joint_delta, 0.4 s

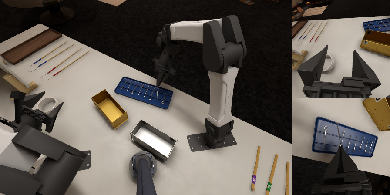R joints 17 28 89 72 62 16, 334 -120 870, -27 41 -87, 8 91 40, 2. L joints -60 -44 156 52 26 83, 264 312 950, 84 -34 -43, -51 -78 -37, 75. Camera -75 -1 1394, 55 -8 -83, -15 -99 0

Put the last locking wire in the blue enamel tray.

R453574474527532655498
